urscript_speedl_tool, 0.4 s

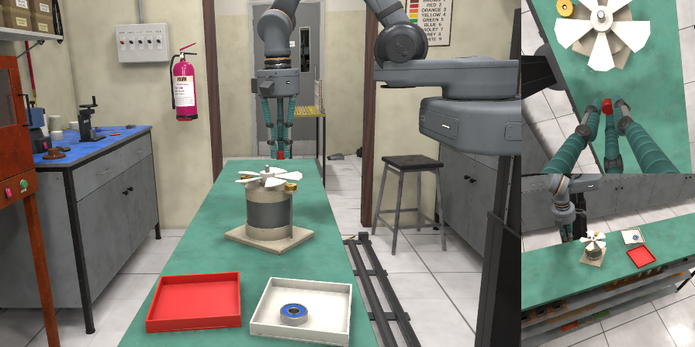R 43 201 1019, 1 100 -1, -92 1 -39, 20. Base. Camera 1232, -1 24 97, 100 3 0

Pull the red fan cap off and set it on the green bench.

speedl(in_tool([-0.145, -0.103, 0.151, -0.01, 0.01, 1.03]), a=5)
rq_move(234)
set_base([0.000, 0.000, 0.000])
